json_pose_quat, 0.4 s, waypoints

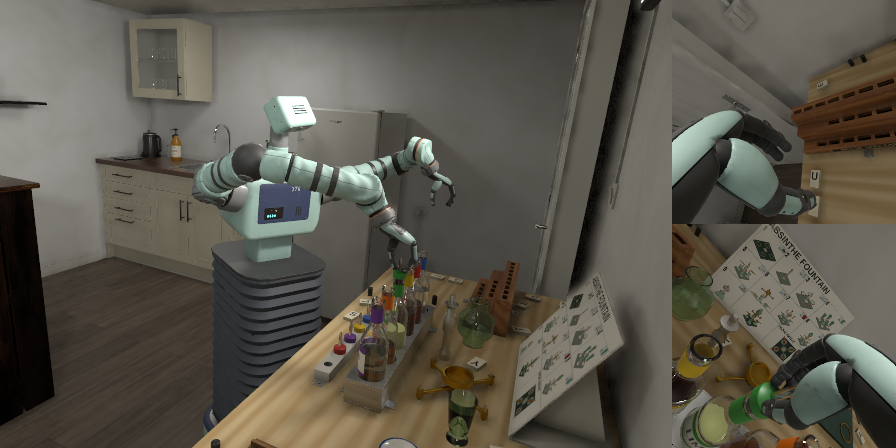R 588 56 1086, 1 1 -100, 87 50 1, 12, tips 12 26 104, 18 52 105, 4 48 102. L 325 478 1162, 0 0 -100, -37 -93 0, 44, tips 13 -11 105, 18 -68 105, 3 -68 106. Base. Camera 1314 -672 1448, -78 57 -25, 57 82 6
{"right": {"position": [0.588, 0.056, 1.086], "rotation": [0.001, 0.499, 0.866, 0.007], "gripper": 0.012, "thumb": [0.012, 0.026, 0.104], "index": [0.018, 0.052, 0.105], "middle": [0.004, 0.048, 0.102]}, "left": {"position": [0.325, 0.478, 1.162], "rotation": [0.002, -0.982, 0.187, 0.000], "gripper": 0.044, "thumb": [0.013, -0.011, 0.105], "index": [0.018, -0.068, 0.105], "middle": [0.003, -0.068, 0.106]}, "base": [0.000, 0.000, 0.000]}

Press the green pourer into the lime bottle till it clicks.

{"right": {"position": [0.589, 0.055, 1.070], "rotation": [0.000, 0.499, 0.867, -0.001], "gripper": 0.013, "thumb": [0.013, 0.029, 0.104], "index": [0.018, 0.051, 0.105], "middle": [0.004, 0.055, 0.106]}, "left": {"position": [0.328, 0.479, 1.162], "rotation": [0.002, -0.982, 0.187, 0.001], "gripper": 0.045, "index": [0.017, -0.067, 0.105]}}
